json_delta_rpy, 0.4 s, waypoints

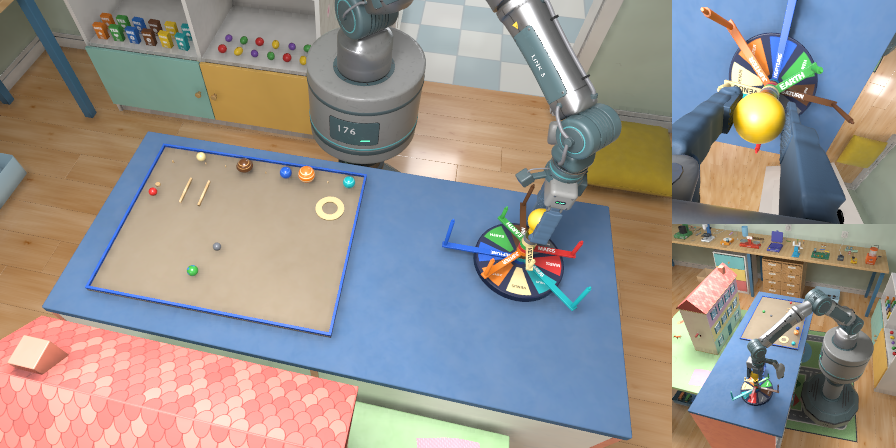R 488 463 158, 0 0 -100, -100 3 0, 51. Base. Camera 1154 190 1009, -54 -14 -83, -22 97 -1

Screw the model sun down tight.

{"arm": {"position": {"x": 1.8, "y": 6.5, "z": -1.0}, "rotation": {"roll": -0.4, "pitch": 0.6, "yaw": -19.0}, "grip": 0.51}}
